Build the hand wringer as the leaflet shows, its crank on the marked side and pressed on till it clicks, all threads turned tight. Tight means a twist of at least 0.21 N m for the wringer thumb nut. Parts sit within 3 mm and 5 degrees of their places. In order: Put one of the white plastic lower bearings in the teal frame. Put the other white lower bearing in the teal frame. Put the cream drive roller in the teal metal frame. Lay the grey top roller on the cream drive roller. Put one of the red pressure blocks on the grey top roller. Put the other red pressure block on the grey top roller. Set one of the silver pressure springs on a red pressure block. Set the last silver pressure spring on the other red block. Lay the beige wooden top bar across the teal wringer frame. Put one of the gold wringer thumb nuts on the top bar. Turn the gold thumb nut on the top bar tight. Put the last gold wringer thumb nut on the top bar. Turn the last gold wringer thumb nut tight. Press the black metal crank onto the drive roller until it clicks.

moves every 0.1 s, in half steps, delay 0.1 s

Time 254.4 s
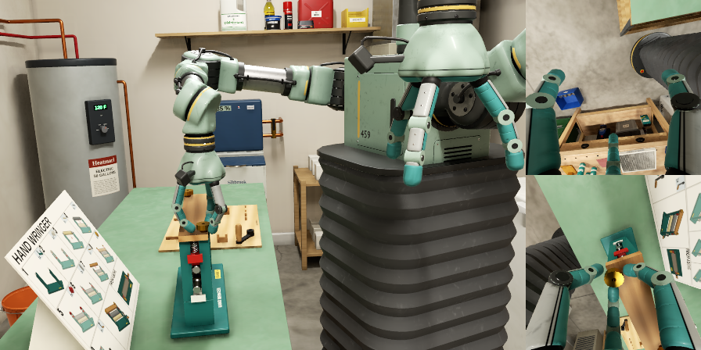C513 R464575480499600500421499561034t500475647i521513647m478513647e459502549 L546527388500600500461500592142t500582647i571459647m429459647e617463390

R502498504500336500500
R500498503500336500500t500505500i495496500m504497500
R500498503500338500500
R500496503500348500500t500505500i495497500m505497500
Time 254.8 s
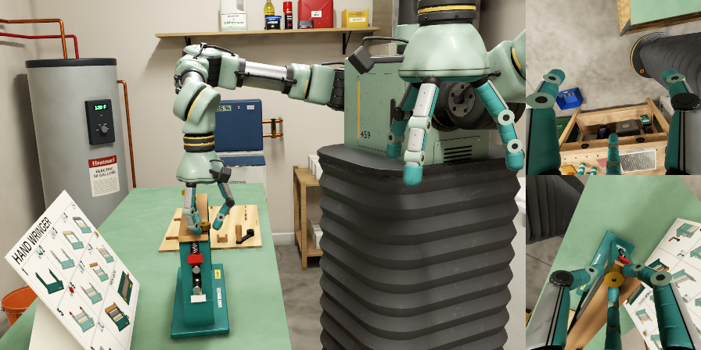C513 R464575480500600499405499468027t500478647i518510647m481511647e459498549 L546527388500600500461500592142t500582647i571459647m429459647e617463390

R502496504500390500500t500505500m505498500
R503496503500436500500t500502499i497498498m502500499
R503498503t500510495i486490492m514493493
Rt500518490i476484484m524487485
